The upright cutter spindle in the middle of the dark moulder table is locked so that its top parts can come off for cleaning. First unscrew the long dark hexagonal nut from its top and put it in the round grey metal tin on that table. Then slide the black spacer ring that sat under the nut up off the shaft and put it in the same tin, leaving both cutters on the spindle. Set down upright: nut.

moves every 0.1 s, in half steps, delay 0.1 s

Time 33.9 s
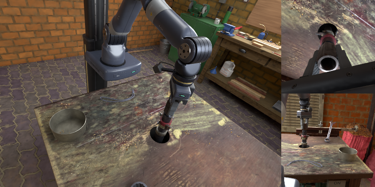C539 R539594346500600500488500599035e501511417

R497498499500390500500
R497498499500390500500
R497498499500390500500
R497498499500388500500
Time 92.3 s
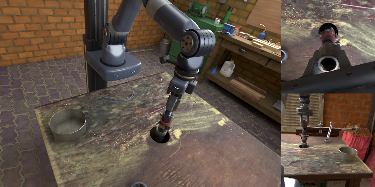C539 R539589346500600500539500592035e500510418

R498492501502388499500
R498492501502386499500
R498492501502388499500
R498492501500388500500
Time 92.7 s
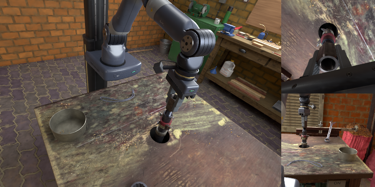C539 R539589346500600500459500591035e500510418

R498490501500390500500
R498490501500388500500
R498490501500392500500
R498490501500400500500
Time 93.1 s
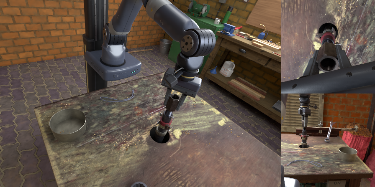C539 R539589346500600500405500530035e500510418

R498490501500414500500
R498490501500448500500
R498490501500480500500
hold
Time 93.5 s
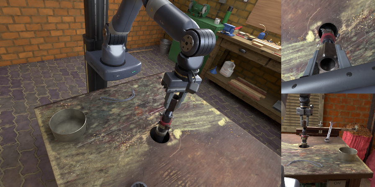C539 R539589346500600500404500471035e500510418

hold
R498490501500502500515
hold
hold
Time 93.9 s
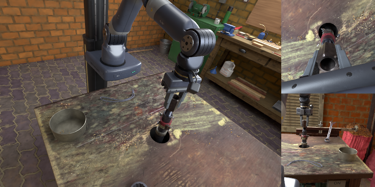C539 R539589346500600500405500469036e500510418

R497502502
R498504501501504502500
R497502502500526500500
R498500501500554500500
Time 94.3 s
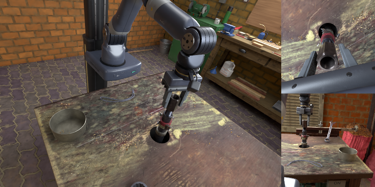C539 R539588346499600500404499471050e500510418

R498500501500580500500
R499502503500598500500
R498500504500606500500
R497500502500606500500
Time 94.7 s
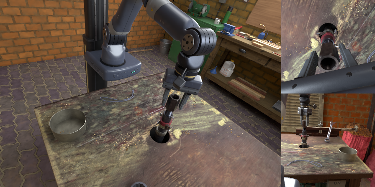C539 R539588346499600500406499534050e500510418

R498500501500608500500
R498500501502606499500
R499500503502608499500
R498500501500604500500
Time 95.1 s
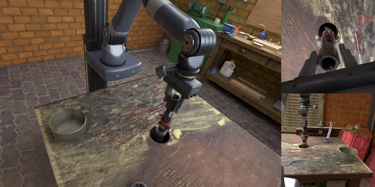C539 R539589346500600501460499592050e500510417

R498500501500590500500
R498500501500568500500
R498498501500538500500
hold
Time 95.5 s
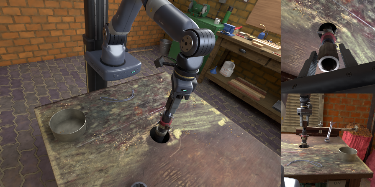C539 R539589346500600500515500599050e500510417

R498498501500502500500
R498498501500500500460
R498500501500500500460
R499500503500500500460
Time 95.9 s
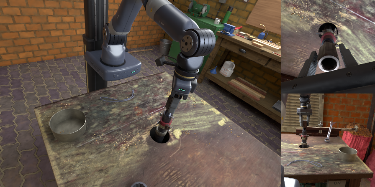C539 R539589346500600501521499598050e500510417

R498498504500500500460
hold
hold
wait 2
R498496501500456500500
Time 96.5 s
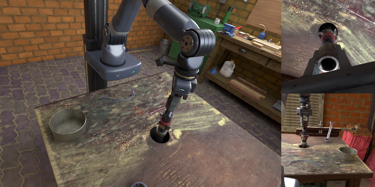C539 R539589346500600500521500598035e500510418

R498496501500412500500
R497494499500394500500
R497494499500390500500
R497494499500390500500
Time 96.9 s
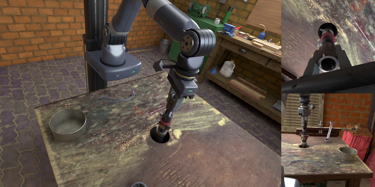C539 R539589346500600500469499595035e500510417

R497492499500390500500
R497492499500390500500
R497490499500392500500
R497490499500390500500
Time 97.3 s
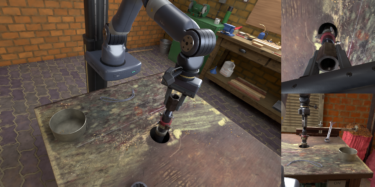C539 R539589346499600500409499542035e500510418

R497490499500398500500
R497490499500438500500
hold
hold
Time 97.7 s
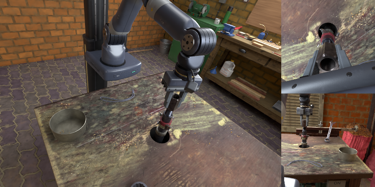C539 R539588346499600500403499475035e500510418

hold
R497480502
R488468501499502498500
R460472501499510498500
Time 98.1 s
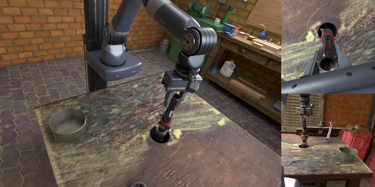C539 R539587346499600500403499474035e500510418

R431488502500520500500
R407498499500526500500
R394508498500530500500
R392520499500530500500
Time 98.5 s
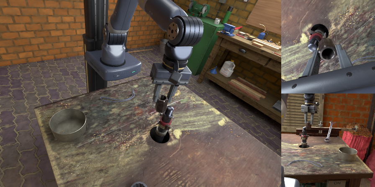C539 R526583346500600500401500487038e493505421

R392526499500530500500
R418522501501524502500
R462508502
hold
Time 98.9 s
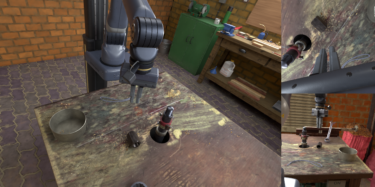C539 R504589346500600500400500509000e484502422

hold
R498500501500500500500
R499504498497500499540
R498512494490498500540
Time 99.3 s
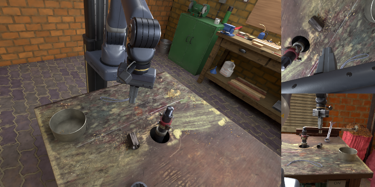C539 R504589346500600500400500509000e484502422

R498522487481494501540
R497536478472492502540
R498542472467490501540
R499542474464488501540
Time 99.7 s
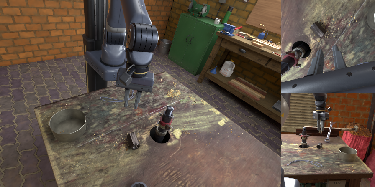C539 R503595342499599485400500505032e484501424

R500540476464486501534
R502538479466486500500
R504536481466486497500
R505532482468484496500
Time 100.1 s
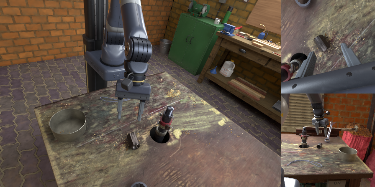C539 R504604336502592460400500494068e484501424

R507532485469484494500
R509530489469482494500
R513526491471482493500
R510522493473486492500
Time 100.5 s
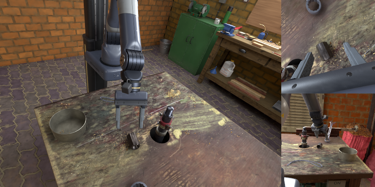C539 R505611333510582443401501483070e484502422

R507518493475488493500
R513518498476484490500
R518520502475482485500
R515518504479484488500
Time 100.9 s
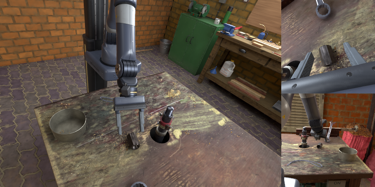C539 R508615332522568430404502472070e484505417

R509510503484490491500
R507504503491494494500
hold
R498498501499500498500
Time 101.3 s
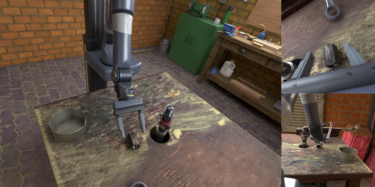C539 R511618332533558425407505463070e484509412

R498498501
hold
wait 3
R501498502
hold
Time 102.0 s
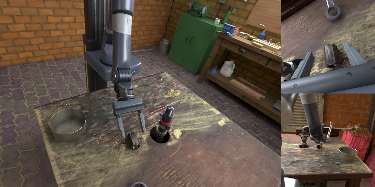C539 R511618332533557425407506463070e484509412

hold
hold
R500512500
R500524500500502500500
R499532498500504500500
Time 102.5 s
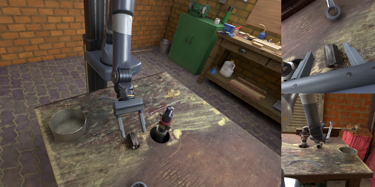C539 R511619332533557425407506463070e484510411

R499532498498504501500
R499528498
R500524500500502500500
hold
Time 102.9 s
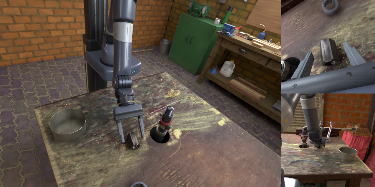C539 R511626332531557424406505465070e486515407

hold
R498498501
R498500501500500500460
R498500501500500500460
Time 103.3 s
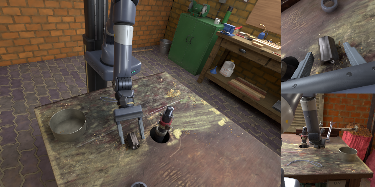C539 R511628332531557424406505466070e486516406

R500498500500500500460
R500498500500500500460
R498498501500500500460
R498498501500500500460
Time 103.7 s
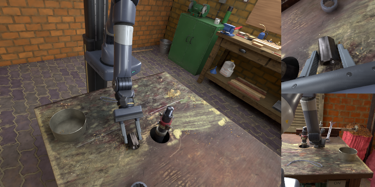C539 R511628331531558424406505466041e486516406

hold
hold
R499492503503502501500
R497480502507506503500
R492468503513508505500
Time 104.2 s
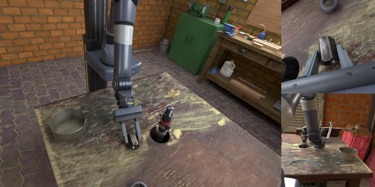C539 R511628332530558425406505467040e486516406

R488458504519512506500
R479452505523516506500
R470454506528520505500
R461458507529522504500
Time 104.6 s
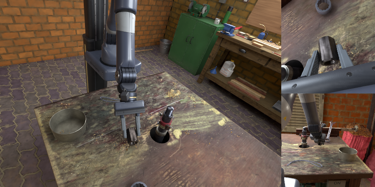C539 R508620332521570431403505476040e485507415

R458464510531522503500
R455470509530520501500
R452474509530522501500
R451478510530522498500
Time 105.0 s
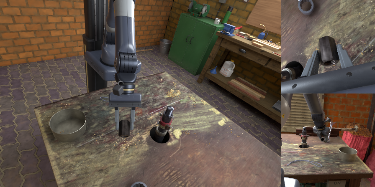C539 R500612334509584447400507493040e482502421

R451482510530522498500
R452486511529520497500
R450488513531522496500
R449490511531520496500
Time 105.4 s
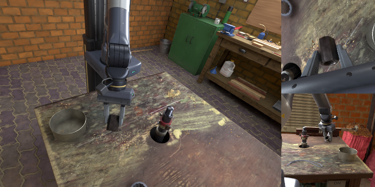C539 R489609336504594467401508511040e478502421

R449490511531520496500
R450492513530520494500
R450494513531520493500
R450494513531518493500
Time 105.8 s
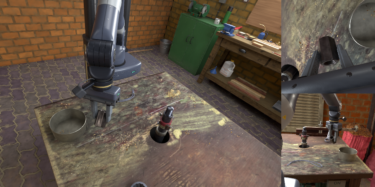C539 R477607339505600492405507530040e472506415

R450494513530518491500
R451496514531518488500
R452498511532516487500
R452498511531514488500
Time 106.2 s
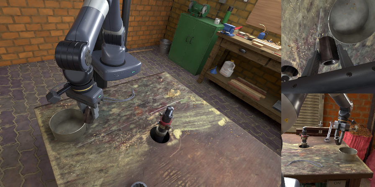C539 R468606341512599512410506543040e466511409

R453498513531514488500
R453498513531514486500
R455498512533512484500
R458498512529510485500
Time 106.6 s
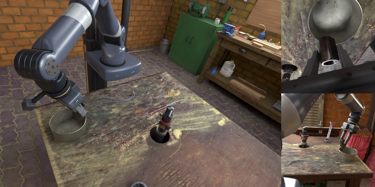C539 R457606343524592533416503553040e458521401

R468500510521508488500
R480498506514504493500
hold
hold
